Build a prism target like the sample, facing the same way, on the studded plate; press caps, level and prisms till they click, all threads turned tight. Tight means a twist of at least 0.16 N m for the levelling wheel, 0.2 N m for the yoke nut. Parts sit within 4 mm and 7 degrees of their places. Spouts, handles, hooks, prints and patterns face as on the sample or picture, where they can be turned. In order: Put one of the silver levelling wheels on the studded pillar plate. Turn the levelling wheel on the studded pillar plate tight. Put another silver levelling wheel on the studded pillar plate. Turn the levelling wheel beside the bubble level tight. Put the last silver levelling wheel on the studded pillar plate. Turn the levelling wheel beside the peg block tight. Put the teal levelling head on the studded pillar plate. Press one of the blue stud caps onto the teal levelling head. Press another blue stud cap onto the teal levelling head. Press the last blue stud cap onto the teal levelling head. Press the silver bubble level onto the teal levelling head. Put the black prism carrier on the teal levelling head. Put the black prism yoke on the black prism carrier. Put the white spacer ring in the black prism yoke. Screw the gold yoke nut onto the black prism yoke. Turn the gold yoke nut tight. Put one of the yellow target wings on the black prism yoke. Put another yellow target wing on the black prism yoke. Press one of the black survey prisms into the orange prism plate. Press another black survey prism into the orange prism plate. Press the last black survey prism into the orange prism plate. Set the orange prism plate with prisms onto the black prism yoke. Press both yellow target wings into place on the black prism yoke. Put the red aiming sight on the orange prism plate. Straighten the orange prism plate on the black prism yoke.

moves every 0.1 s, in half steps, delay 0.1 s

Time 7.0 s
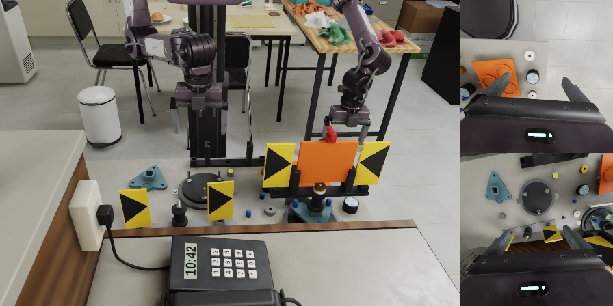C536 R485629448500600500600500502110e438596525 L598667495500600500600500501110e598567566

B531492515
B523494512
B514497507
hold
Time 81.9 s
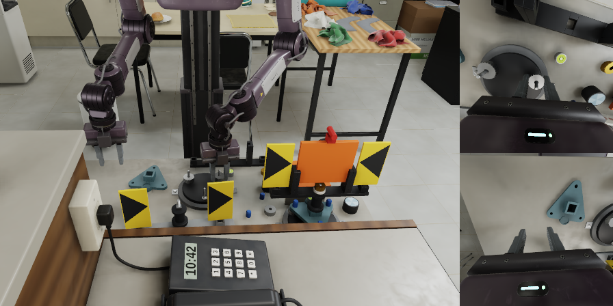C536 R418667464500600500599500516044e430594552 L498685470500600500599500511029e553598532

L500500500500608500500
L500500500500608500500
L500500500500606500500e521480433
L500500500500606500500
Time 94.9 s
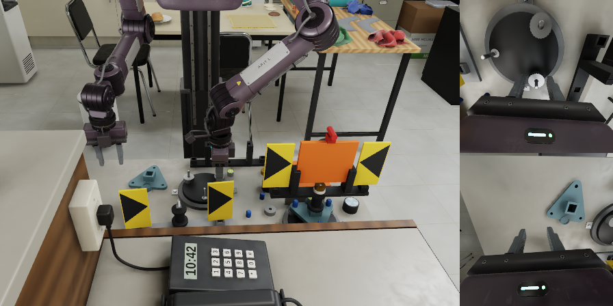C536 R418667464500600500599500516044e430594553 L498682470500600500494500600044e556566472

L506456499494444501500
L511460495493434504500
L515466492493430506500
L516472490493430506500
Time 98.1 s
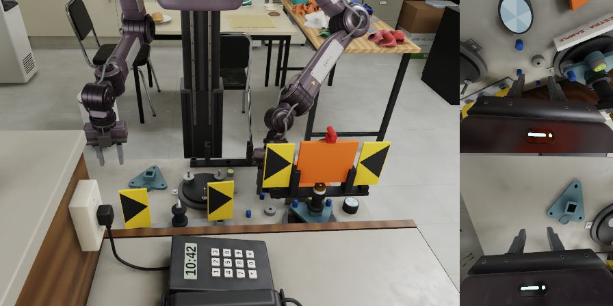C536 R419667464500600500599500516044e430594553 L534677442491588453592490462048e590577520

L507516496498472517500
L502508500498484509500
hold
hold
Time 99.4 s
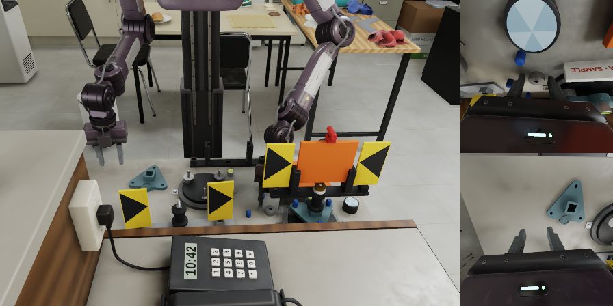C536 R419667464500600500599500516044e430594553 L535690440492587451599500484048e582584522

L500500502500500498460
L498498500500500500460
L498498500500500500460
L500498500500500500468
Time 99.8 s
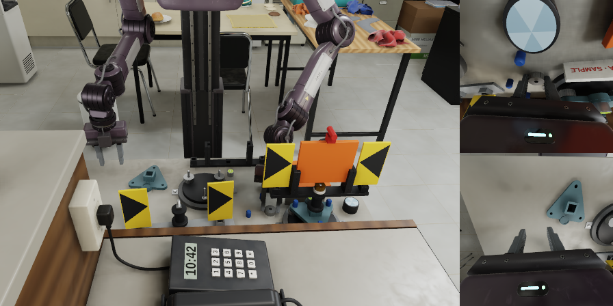C536 R419667464500600500599500516044e430594553 L535690440492587451599500484032e582584522

hold
L499496502
L486482503
L473466507
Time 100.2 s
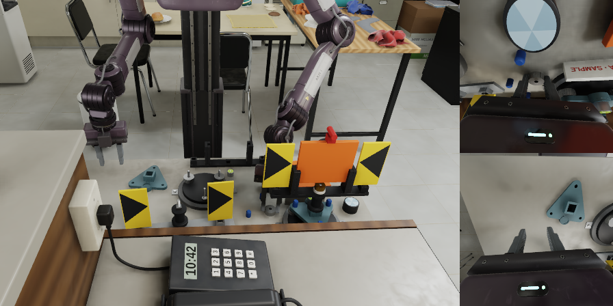C536 R419667464500600500599500516044e430594553 L535690440492587451599500484031e582584522

L449454510
L429450513e495502497
L417450514e486508493
L415454514e478514493
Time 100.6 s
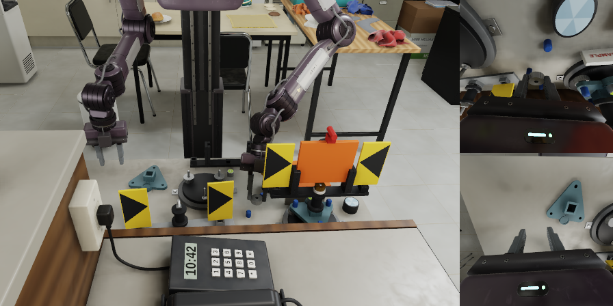C536 R419667465500600500599500516044e430594553 L523680442492587451599500484031e583584523

L412458517e471518491
L411462515e466518486
L411466515e461520483
L411472515e456520480
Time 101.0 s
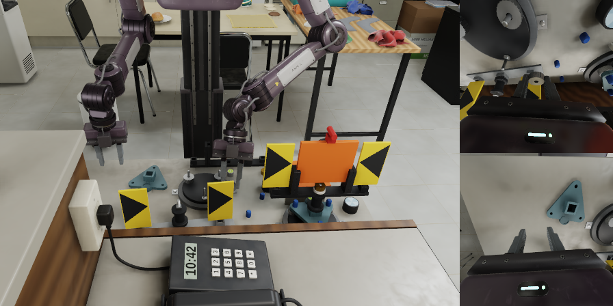C536 R419667464500600500599500516044e430594553 L503671445492587451599500484031e577587521

L421488515
L439502511
L467514508
L491520504
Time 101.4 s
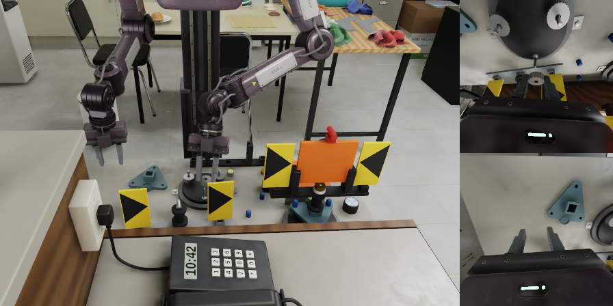C536 R418667464500600500599500516044e430594552 L487669448492587451599500484031e567592516

L500514502
hold
L500498502
hold
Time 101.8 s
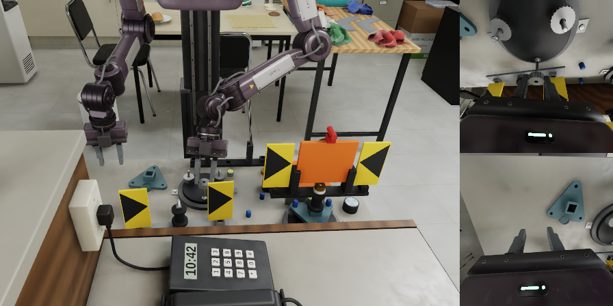C536 R419667464500600500599500516044e430594552 L487672448492587451599500484031e565592516

L500500502
L500508502
L501516504
L501518504
L501514504
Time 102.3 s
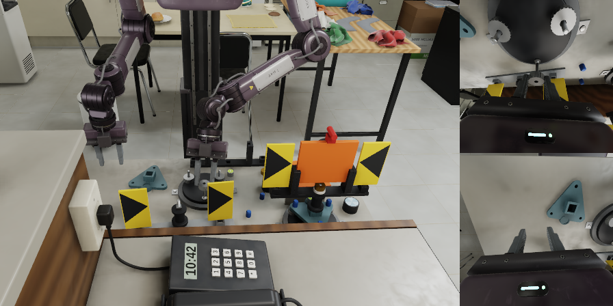C536 R418667464500600500599500516044e430594552 L487674448492587451599500484031e564593516

L500506502
hold
hold
L500510502
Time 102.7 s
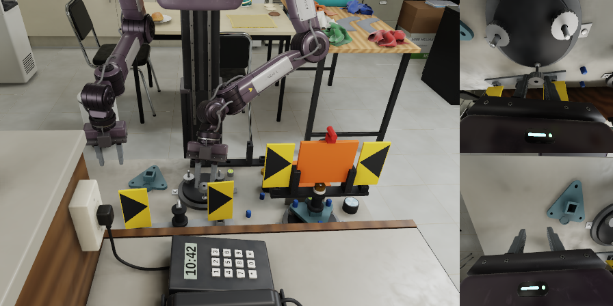C536 R418667464500600500599500516044e430594552 L487676448492587451599500484031e563593516

L500524502
L500528502
L500524502
L501518504
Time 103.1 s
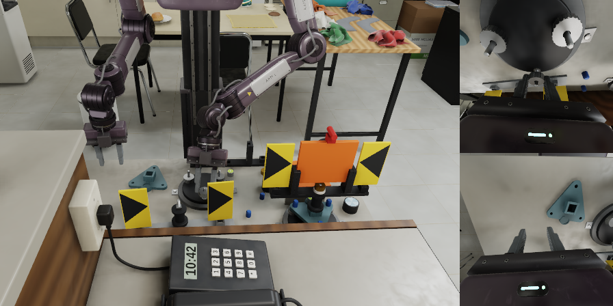C536 R418667464500600500599500516044e430594552 L487681448492587451599500484031e561594516

L500512502
hold
L500504502
hold
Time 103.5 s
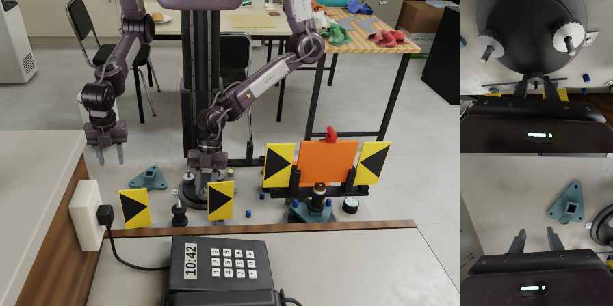C536 R419667465500600500599500516044e430594552 L487683448492586450599500484031e560594516

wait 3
L500502502
hold
hold
L500502502500500502513
hold
hold
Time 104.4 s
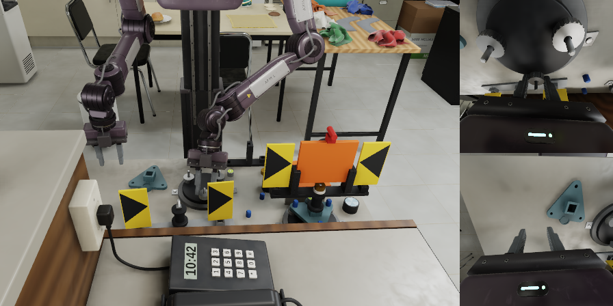C536 R418667464500600500599500516044e430594552 L487683448492587451599500484031e560594516

hold
hold
L500500500500500500500
L499498502504500499500
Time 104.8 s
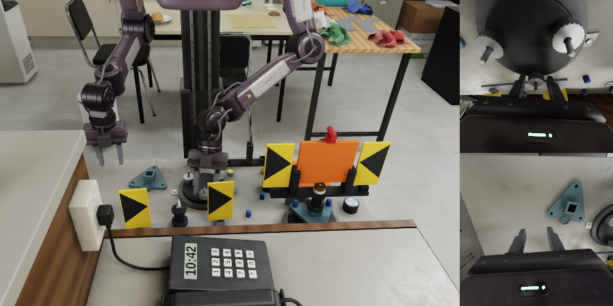C536 R418667464500600500599500516044e430594552 L487683448492587451599500484044e560594516

L499496502512500497500
L500498502519500495500
L500500502528500495500
L500500502534500494500
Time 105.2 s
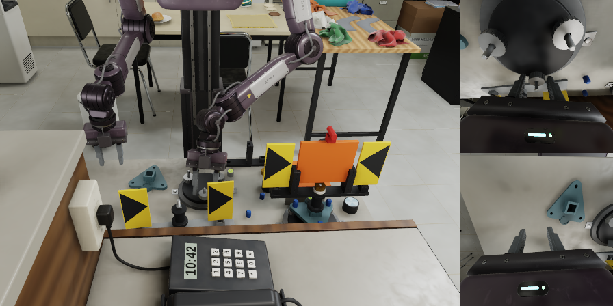C536 R418667464500600500599500516044e430594552 L487683448494591458599500484044e559595517

L501500504534500494500
L501502504534500494500
L503502503534500494500
L501500504528500495500
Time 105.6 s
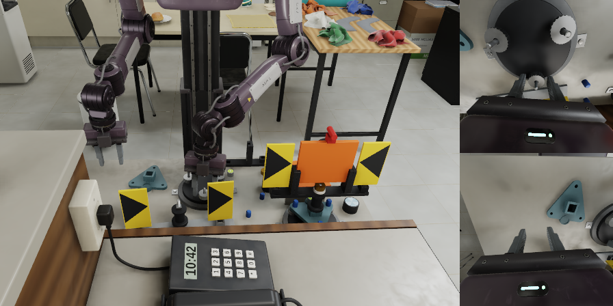C536 R418667464500600500599500516044e430594552 L487683448498598483599499484044e548597517

L501500504522500497500
L500498502514500499500
L500498502
hold
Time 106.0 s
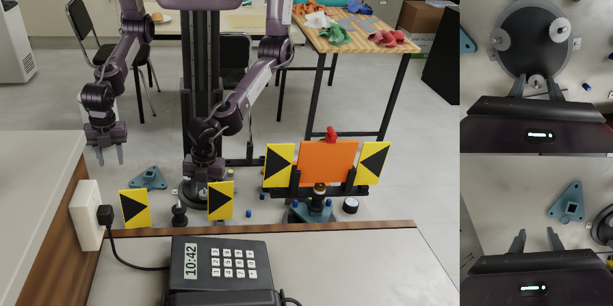C536 R418667464500600500599500516044e430594553 L487684449500600500599500484044e538597515

hold
hold
L500498502500478500500
L500498502500454500500
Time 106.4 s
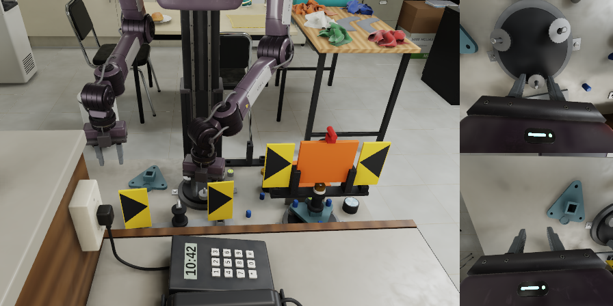C536 R418667465500600500599500516044e430594553 L487684449500600500599500484044e538597515

L500500502500434500500
L500500502500420498500e487504515
L500498502498414499500
L500498502498412500500
